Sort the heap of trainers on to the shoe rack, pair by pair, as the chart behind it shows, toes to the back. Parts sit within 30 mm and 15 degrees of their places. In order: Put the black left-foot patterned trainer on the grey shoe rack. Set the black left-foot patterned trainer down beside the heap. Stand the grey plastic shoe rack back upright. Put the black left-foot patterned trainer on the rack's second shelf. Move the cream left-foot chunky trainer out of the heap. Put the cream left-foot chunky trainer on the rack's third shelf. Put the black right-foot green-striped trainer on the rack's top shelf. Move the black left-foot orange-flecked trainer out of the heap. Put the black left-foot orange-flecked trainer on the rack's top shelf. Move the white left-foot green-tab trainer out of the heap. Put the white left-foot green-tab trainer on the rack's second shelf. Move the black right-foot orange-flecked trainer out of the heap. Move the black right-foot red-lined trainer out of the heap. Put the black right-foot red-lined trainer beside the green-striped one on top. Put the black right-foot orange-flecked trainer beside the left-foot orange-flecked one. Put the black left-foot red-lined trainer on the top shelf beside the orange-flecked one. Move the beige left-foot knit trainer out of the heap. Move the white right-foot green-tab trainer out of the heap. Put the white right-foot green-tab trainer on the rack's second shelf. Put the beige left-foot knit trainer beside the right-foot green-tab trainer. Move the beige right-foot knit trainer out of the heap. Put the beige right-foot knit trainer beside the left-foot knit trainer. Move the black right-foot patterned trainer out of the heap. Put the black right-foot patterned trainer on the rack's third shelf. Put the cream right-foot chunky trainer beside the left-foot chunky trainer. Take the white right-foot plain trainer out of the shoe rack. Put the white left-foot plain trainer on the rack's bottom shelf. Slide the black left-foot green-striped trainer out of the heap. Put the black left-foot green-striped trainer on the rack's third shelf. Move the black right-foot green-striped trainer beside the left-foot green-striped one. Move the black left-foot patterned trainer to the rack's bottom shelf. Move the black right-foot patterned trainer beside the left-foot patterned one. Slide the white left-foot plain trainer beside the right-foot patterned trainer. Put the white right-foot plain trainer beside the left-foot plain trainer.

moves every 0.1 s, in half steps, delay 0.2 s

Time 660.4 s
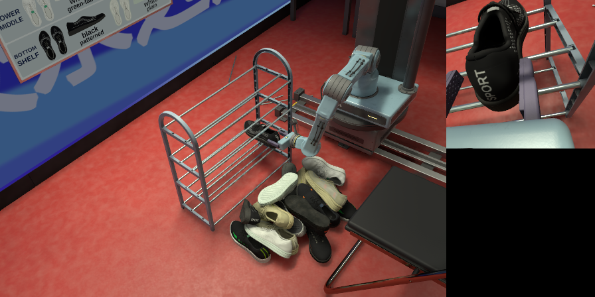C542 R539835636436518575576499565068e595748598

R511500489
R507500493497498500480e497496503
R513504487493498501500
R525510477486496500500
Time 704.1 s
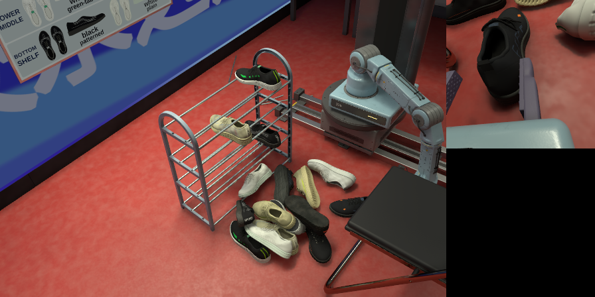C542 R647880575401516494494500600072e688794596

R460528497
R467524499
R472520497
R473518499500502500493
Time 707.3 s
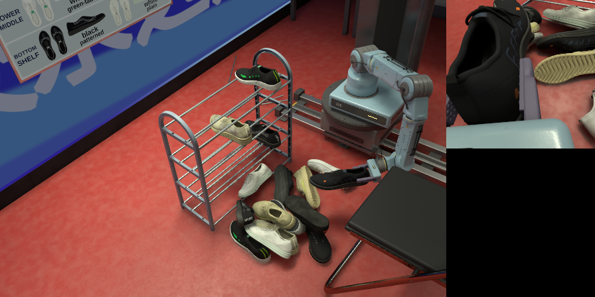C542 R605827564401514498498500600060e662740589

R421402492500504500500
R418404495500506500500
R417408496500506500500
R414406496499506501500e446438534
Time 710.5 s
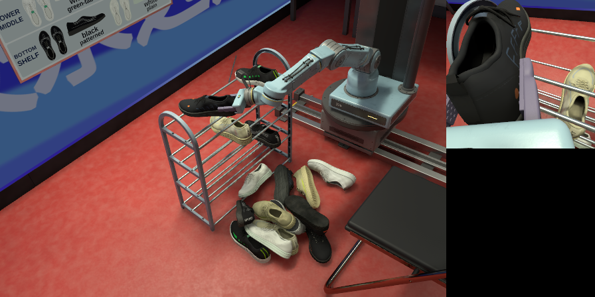C542 R476736581408522531531496595060e586720617

R445556516
R451552513
R460544511
R476534507500498500500
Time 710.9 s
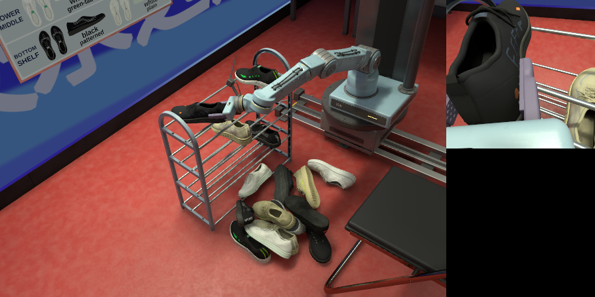C542 R465747584408522531531496595060e577732618

R489528503499498499500
R496524501499500496512
R500516500
R500504500
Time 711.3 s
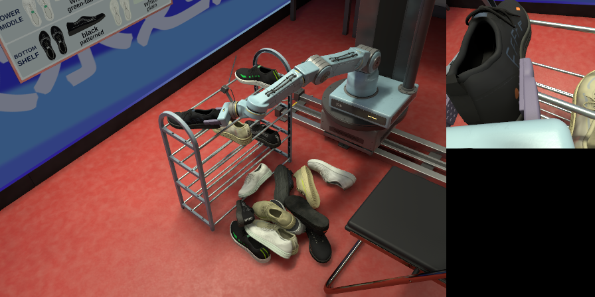C542 R462753585408524530530496595060e575736619

hold
hold
hold
R511502500500492500500
R523502500500484500500e530424510
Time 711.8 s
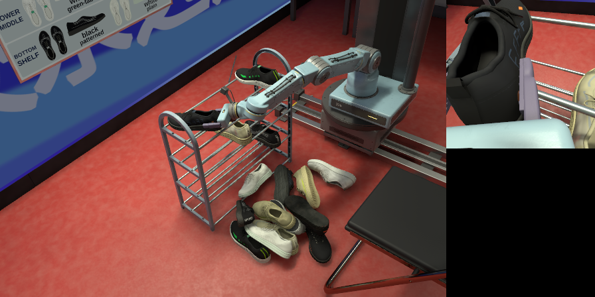C542 R462754585408525530530496595072e574737618

R531500497500480500500
R528504494500478500500
R523504489500480500500
R510504484499486499500
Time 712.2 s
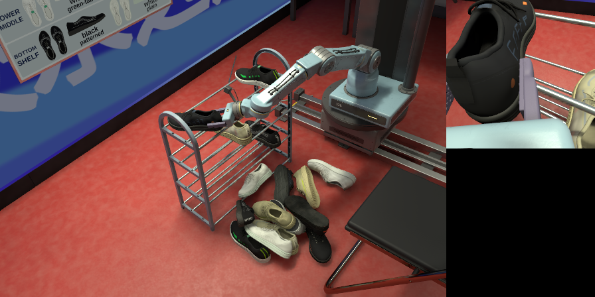C542 R467755585405525519519495598072e582722620

R496504476
R486500472500498500500
R483502472
R483502475
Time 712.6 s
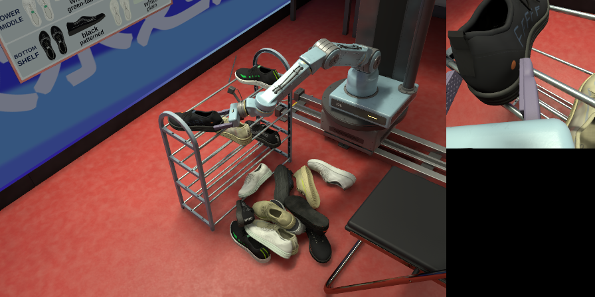C542 R468755580404525511510496599072e581723620

R489502483
hold
hold
hold
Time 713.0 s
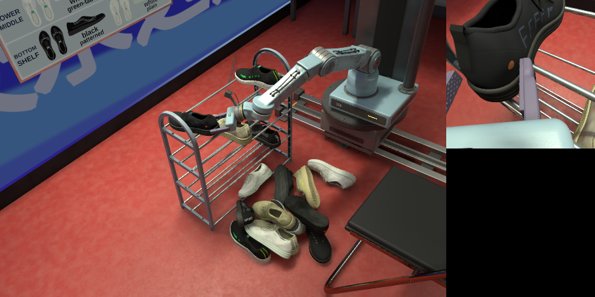C542 R465755576404525511510496599072e579728619

R491500489
R486500477
R483502475
R486502477
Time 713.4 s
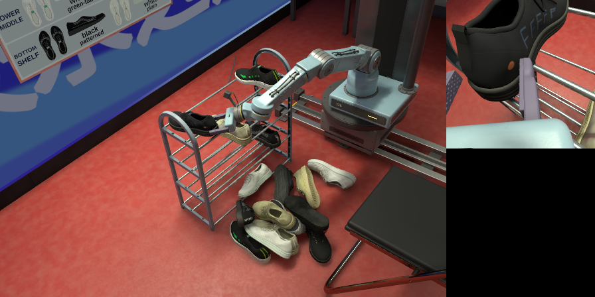C542 R464755574404525511510496599072e577732618

R490502487
hold
hold
hold
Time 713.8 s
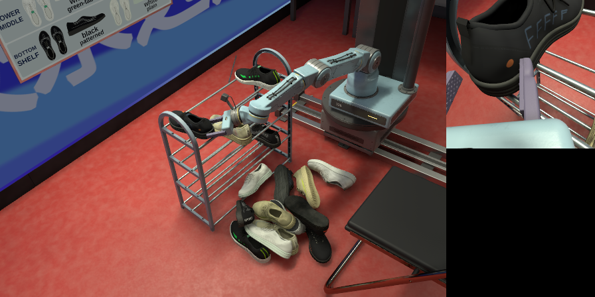C542 R462755571404525511510496599072e574740618

R518490504
R540476511
R561456507
R568458503500500497500
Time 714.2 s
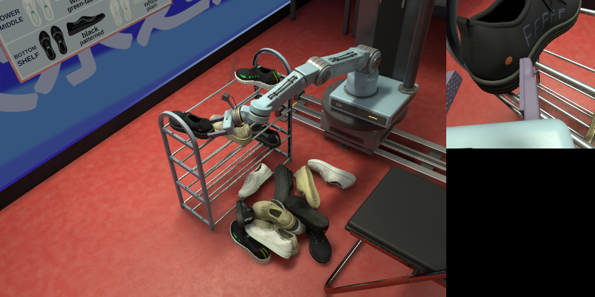C542 R466753572404524511510496599072e578731618

R579494511499506490500
R585542525499512482500
R588576534497514475500
R586590541497516472500
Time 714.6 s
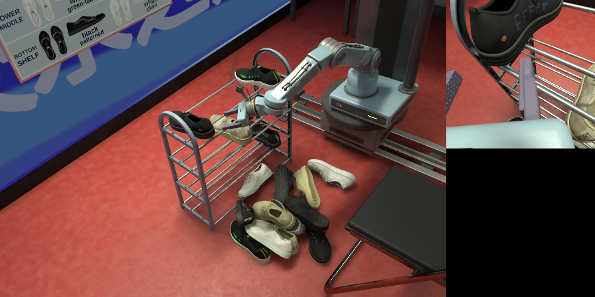C542 R482752574406531514513496599072e591714618

R585598542496518470500e521472510
R586600541496518470500e513478510
R588598542496516470500
R586600541497516472500
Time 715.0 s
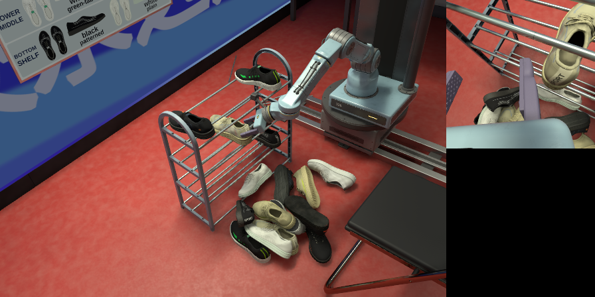C542 R499769582415548522522495597072e596708619

R586600541496518470500
R588598539497518469500
R589596541497516469500
R588598539497516472500
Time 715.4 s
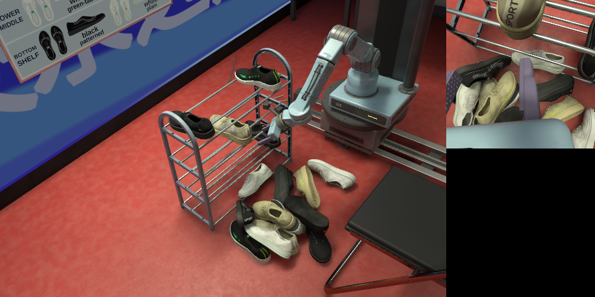C542 R520793592432567530533491594072e598705620

R586598541497518472500
R588596539496518470500
R588594539496516470500
R588594539496516470500
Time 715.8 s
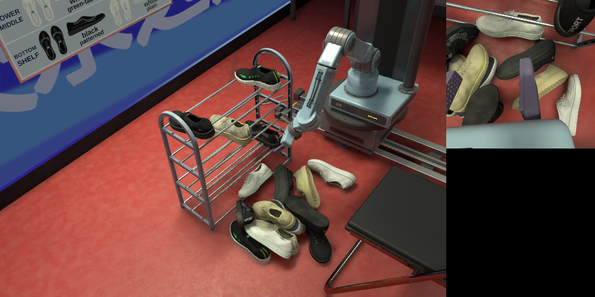C542 R539814600452580535542486590072e595708620

R588594539496516470500
R589594538497516472500
R589594538497516472500
R589594538496516470500
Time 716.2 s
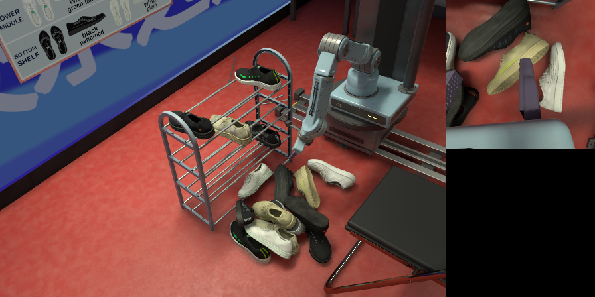C542 R556831607471588537547480586072e591712619

R588590537494516472500
R588590537496516473500
R586590538497516472500
R584584535497516472500
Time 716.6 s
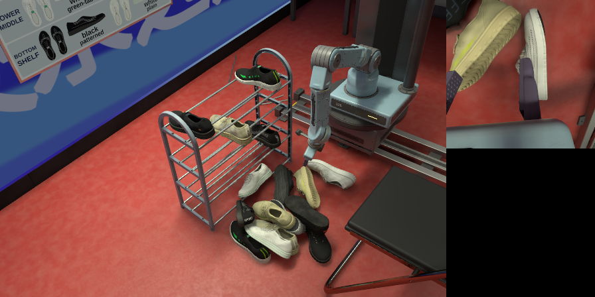C542 R577854616497593536552470580072e581727617

R568568528497512477500
R548548520497508486500
R525524511499506493500
R507508504
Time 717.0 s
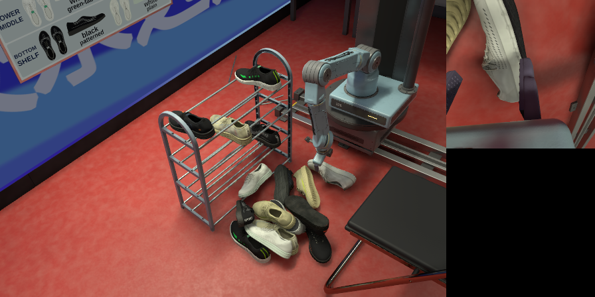C542 R591868622515593534554463576072e575739617

R500500500499500499500
R499500499
hold
R500504500
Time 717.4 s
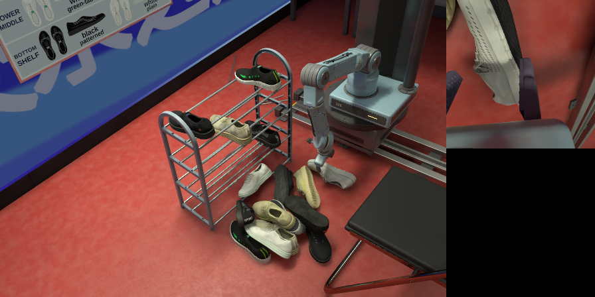C542 R593870623518593533554463575072e573743617

R503520503501500499500
R506538508
R507546513
R509546514
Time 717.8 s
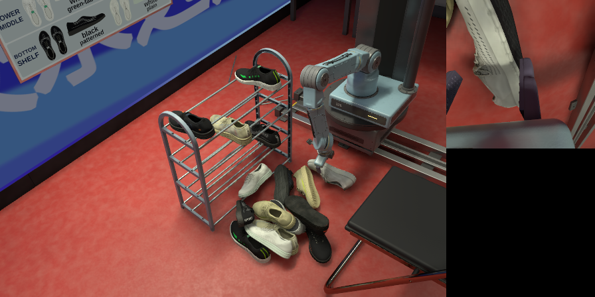C542 R594874624519592534554462575072e573747616

R509540514
R507534513
R506530511
R506528508500500500494
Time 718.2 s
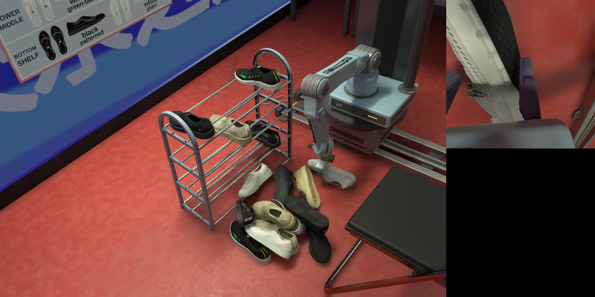C542 R595882626519592534554462575072e574754613

R501518501
R497508497500500500483
R496504496
R496502496
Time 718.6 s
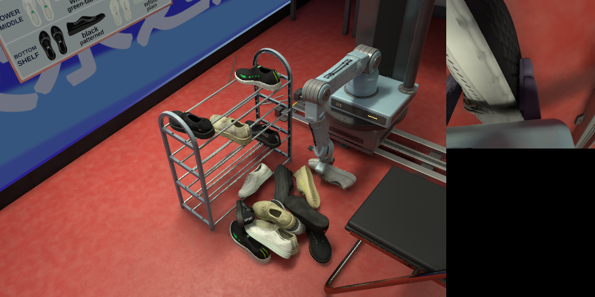C542 R596887627518592534554462575064e574759612

hold
hold
hold
R501502499499500499490
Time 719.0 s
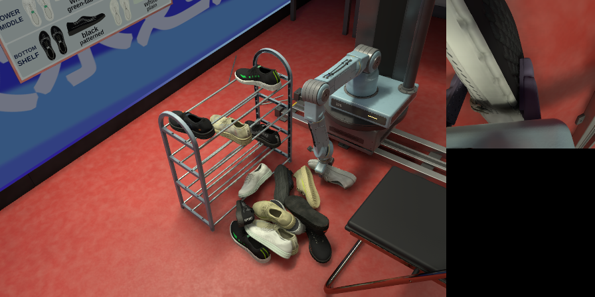C542 R595887627518592534554462575058e574760612

R500502500499500499490
R500502500500500500490
hold
R501498501
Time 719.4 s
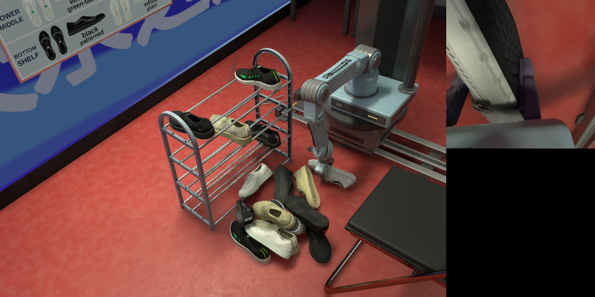C542 R595887627519592534554461575056e573760612

R501482501499500499490
R500460500500500500490
R499442499500500500490e494444517
R501436499e493438521
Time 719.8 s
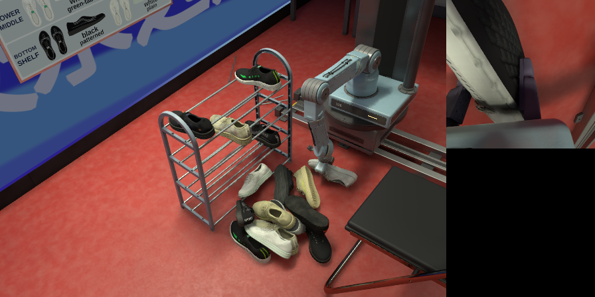C542 R595884627519592534554462575051e574756613

R500440500
R500450500
R500472500
R500490500
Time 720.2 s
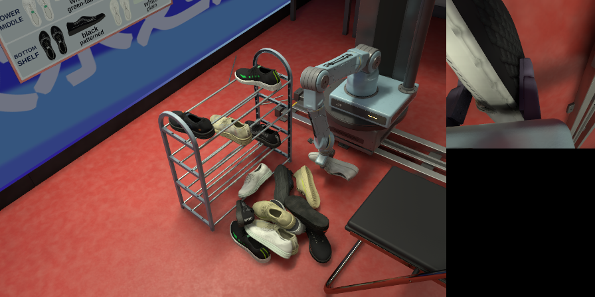C542 R595871627519592534554462575050e573744617

hold
hold
R504502482489496503500
R507506462479490504500
R511508446470486507500
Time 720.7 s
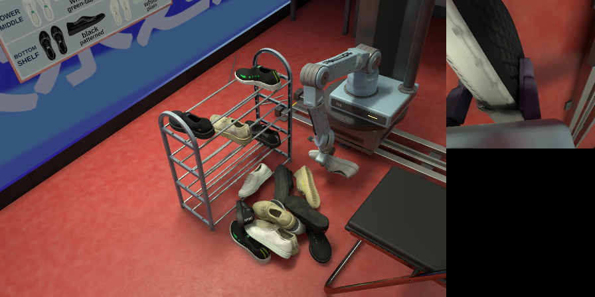C542 R595870627519592534554461575050e573743617

R515508436465484507500
R518508428460480509500e626496413
R517508424459480510500e630506421
R515508419456478510500e613518438
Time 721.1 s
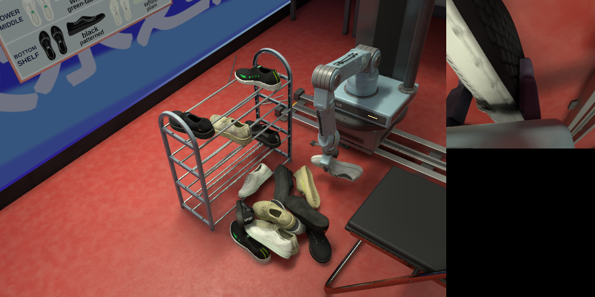C542 R598872614511599513546483587050e593740602

R517508412452476511500e596526452
R520508407449476514500e581538462
R521508405449476514500
R521508405448474513500
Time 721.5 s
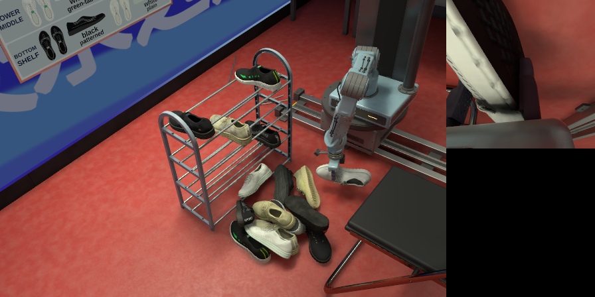C542 R601874599505599485533512594050e610744592

R524508405446474511500
R525506407448474513500
R524508411449476511500
R521516422455478511500
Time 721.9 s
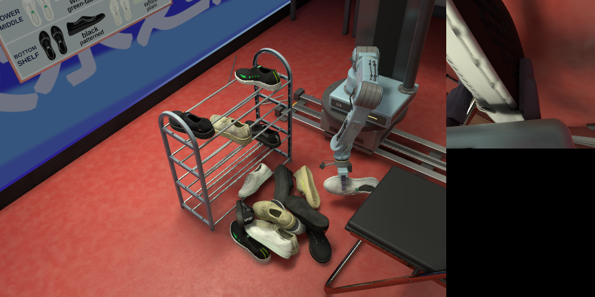C542 R607876576502584446511553584050e621755586

R511538452470488507500
R506558480487496501500
R497554497
R499538501
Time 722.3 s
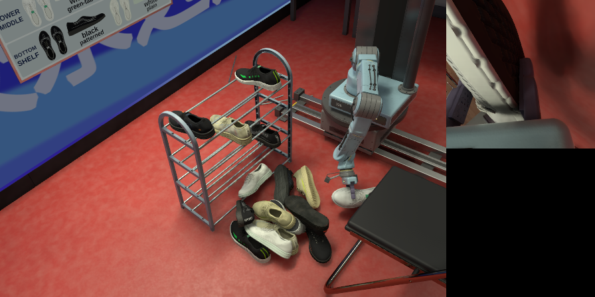C542 R611881562505567426496574567050e621769586

R500530500500500500500
R500528500500500500522
R500516500
hold
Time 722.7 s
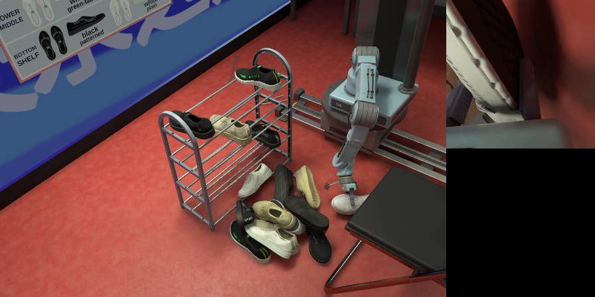C542 R611890562505567426496574567050e620777586

hold
R500500506
R499498521
R497498534
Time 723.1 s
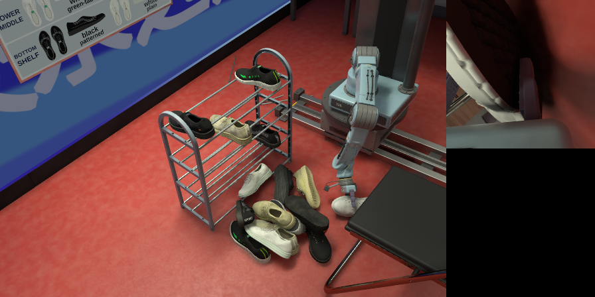C542 R611891562505567426496574567072e620777586

R496502541497500500500
R497508542492500500500
R497518542487500499500
R496524538484500499500
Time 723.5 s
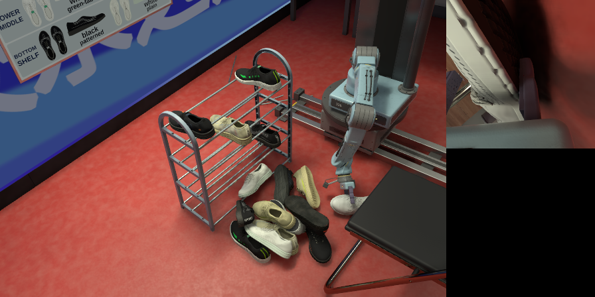C542 R610891569505566425496575566072e615780588

R497518540487500499500
R499506541492500500500
R499490538
R497476531
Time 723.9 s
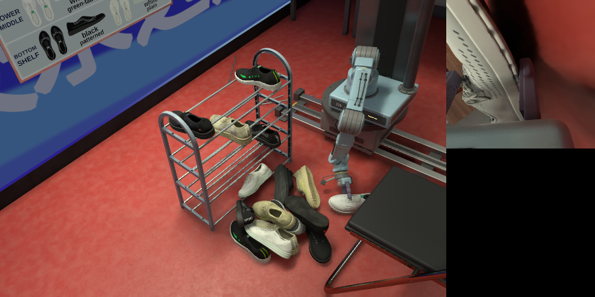C542 R610895578505558419497581558072e606789593

R497464523
R497466517
R500480508
hold
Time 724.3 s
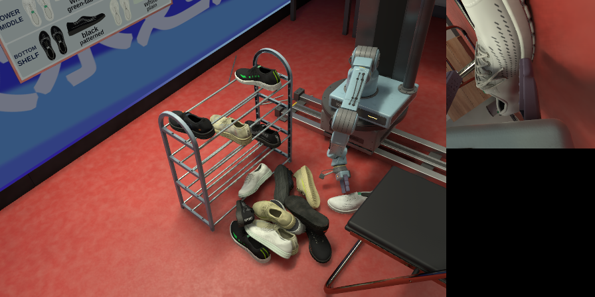C542 R609891584505557418497582557072e602786594

hold
R500496500501500499500
R503480497507500493500e518470487
R508464494517498489500e532438479
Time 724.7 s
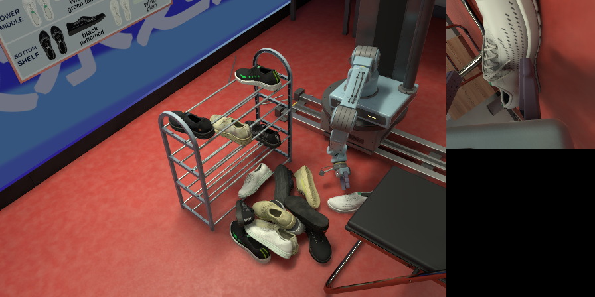C542 R609888585505558418497582558072e602784593

R527458493531496483500e557416472
R544460499544496476500
R555470510552494479500
R558480518557492486500
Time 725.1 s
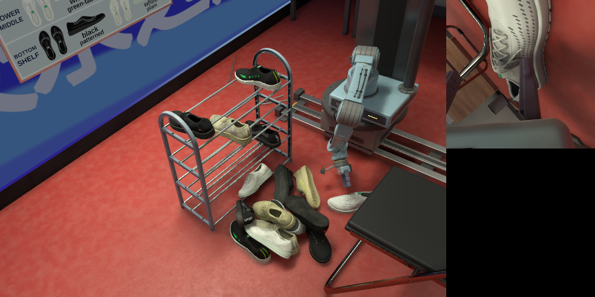C542 R612882584512567426502574567072e608773590

R561488527559490494500
R557490534561488501500
R548490540559488508500e586450498
R537492542554488517500e572458501
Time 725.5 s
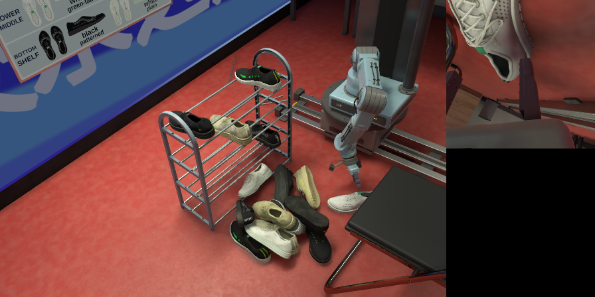C542 R626877588524590465504536593072e632752585

R524492535544488521500e552468504
R513494527534490520500
R510494521530490521500
R506496520525492520500
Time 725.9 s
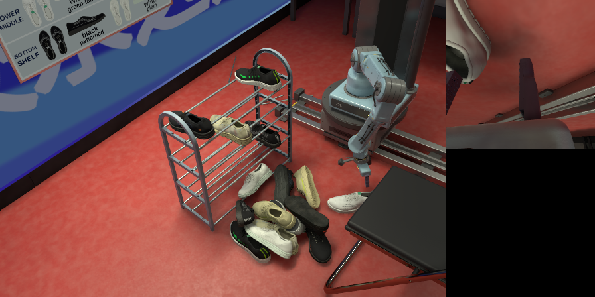C542 R633875596514599501494500600072e643744586

R500496511517494520500
R497494506513494518500
R499494507513494518500
R496494507513494518500
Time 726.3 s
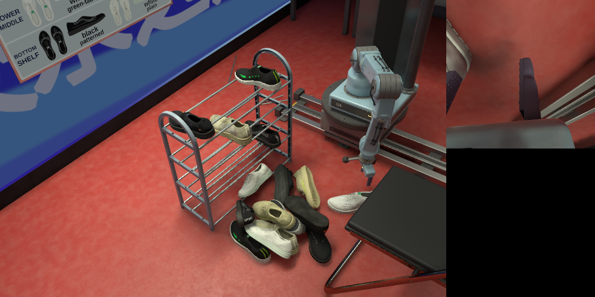C542 R634874599498598517490483598072e631742587

R497492506516492524500e537504494
R493486501518490538500
R490482493517486551500
R487480482513486558500
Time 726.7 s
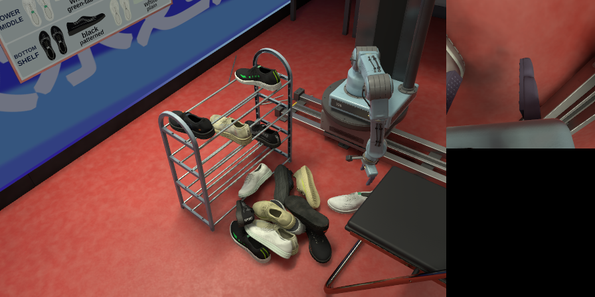C542 R633872601481594527489470595072e636743587

R493478470504486561500
R499478462497486559500
R506482458490486558500
R513484453485488558500
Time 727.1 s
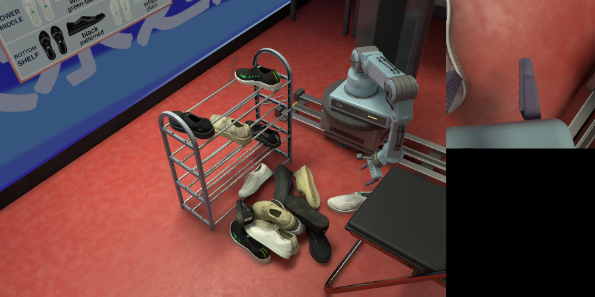C542 R631868596442576530495460592072e662748586

R520488452477488557500
R527496453472488554500
R535506456469488551500
R540520460468490547500
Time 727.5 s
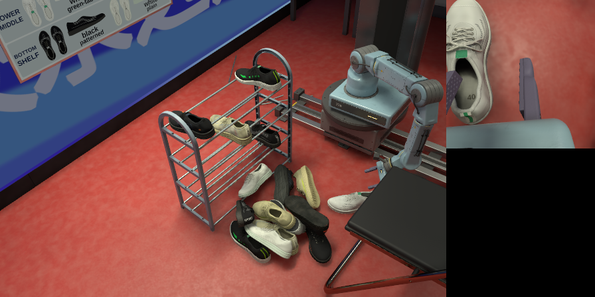C542 R634865586414548516502472596072e687762592

R537532469469490540500
R527542482475492528500
R517538491484496516500
R506520497493498507500
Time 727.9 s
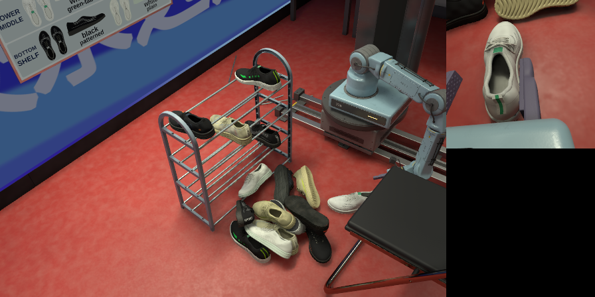C542 R642869579402520502501495600072e702784601

hold
R500500500
hold
R494508500
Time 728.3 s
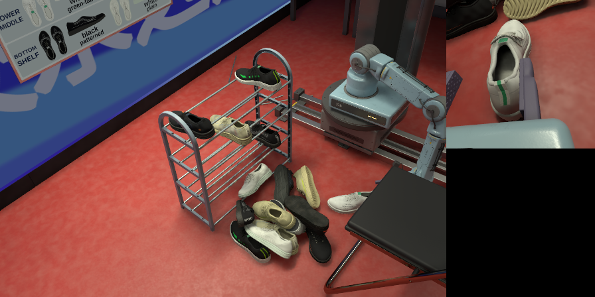C542 R643873579401515500500500600072e703788603

R483526500
R475542500
R469548500
R469546500
R475538500
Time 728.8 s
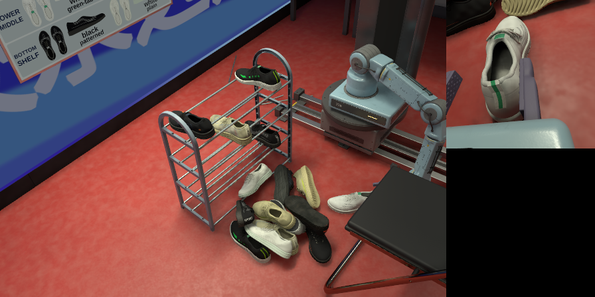C542 R640878579401515500500500600072e700793603

R477530500
R480528500
R483522497500500500493
R492512494
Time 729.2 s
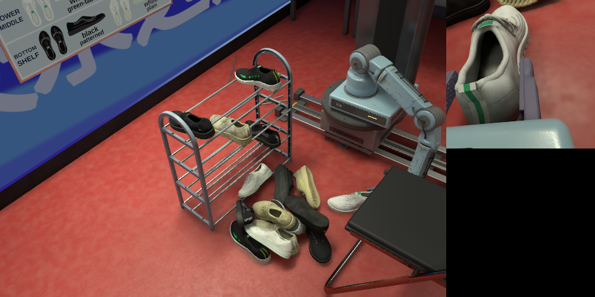C542 R634887579401515500500500600072e695803602

R494506492501500499480
R497504494
R499504496
R499504499503500503490
